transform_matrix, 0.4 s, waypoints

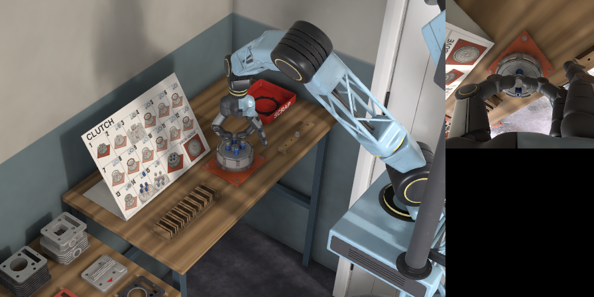R 667 14 99, 2 3 -100, -68 -73 -4, 12, tips 0 -20 158, 30 94 177, 0 15 160, -30 95 176. Base. Camera -359 1367 1486, 47 -60 -65, -78 -63 1
matrix: 0.729 -0.684 0.023 0.667 -0.685 -0.728 0.027 0.014 -0.002 -0.036 -0.999 0.099; gripper: 0.012; thumb: 0.000 -0.020 0.158; index: 0.030 0.094 0.177; middle: 0.000 0.015 0.160; ring: -0.030 0.095 0.176
base: 0.000 0.000 0.000

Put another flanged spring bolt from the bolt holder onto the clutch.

matrix: 0.723 -0.691 0.017 0.667 -0.691 -0.722 0.024 0.014 -0.004 -0.029 -1.000 0.096; gripper: 0.000; thumb: 0.000 -0.018 0.156; index: 0.030 0.099 0.175; middle: 0.000 0.011 0.158; ring: -0.030 0.099 0.174
base: 0.000 0.000 -0.001
